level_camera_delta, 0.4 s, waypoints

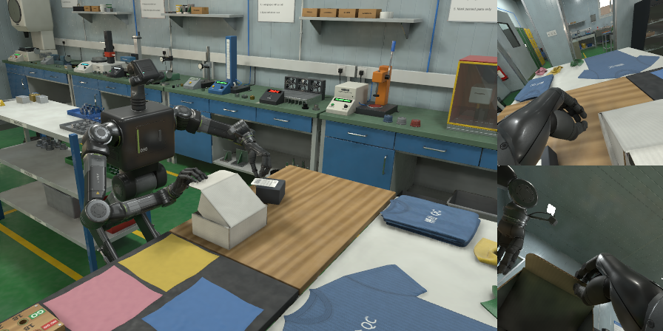R -174 649 1500, 86 -5 -51, -4 -100 3, 0, tips 17 43 122, 24 56 125, 4 60 123, -12 57 122, -26 57 109. L 44 650 1568, -3 89 -46, -87 20 45, 2, tips 15 -39 124, 21 -56 126, 4 -56 125, -12 -57 122, -28 -58 109. Base. Camera 1659, 0 36 93, 100 -1 0

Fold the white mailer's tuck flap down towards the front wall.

R504496499500500500501t500513494i496483492m500501500r499498499l500501500 L504495480514521495501t500500500i500500500m500500500r500500500l500500500 B500500500
